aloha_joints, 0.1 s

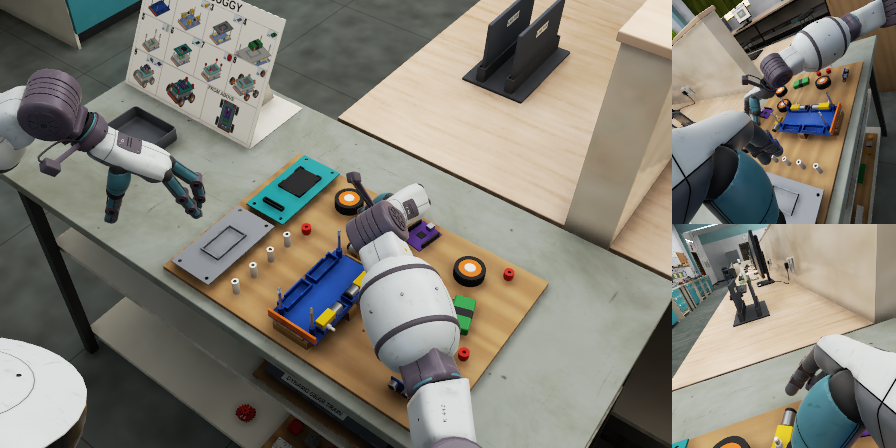R joints 117 26 -74 82 40 -55 106, 1027 40 825, 32 63 -70, 89 -46 -1, 51, tips 21 9 153, 21 107 155, 9 54 93. L joints 130 71 -61 121 100 -78 8, 637 261 985, 0 1 -100, -71 70 0, 119, tips 21 14 152, 30 -130 154, 6 -130 154. Torso joints 198. Base. Camera 111 -545 1905, 54 42 -72, 61 -79 0
[2.263, 1.244, -1.061, 2.116, 1.744, -1.357, 0.137, 1.00, 0.021, 0.014, 0.152, 0.030, -0.130, 0.154, 0.006, -0.130, 0.154, 2.049, 0.454, -1.292, 1.427, 0.695, -0.960, 1.847, 0.43, 0.021, 0.009, 0.153, 0.021, 0.107, 0.155, 0.009, 0.054, 0.093, 0.198, 0.000, 0.000, 0.000]

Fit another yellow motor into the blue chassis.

[2.263, 1.244, -1.061, 2.116, 1.744, -1.357, 0.137, 1.00, 0.021, 0.014, 0.152, 0.030, -0.130, 0.154, 0.006, -0.130, 0.154, 2.030, 0.453, -1.293, 1.420, 0.689, -0.946, 1.836, 0.43, 0.021, 0.010, 0.153, 0.021, 0.106, 0.155, 0.009, 0.054, 0.093, 0.198, 0.000, 0.000, 0.000]
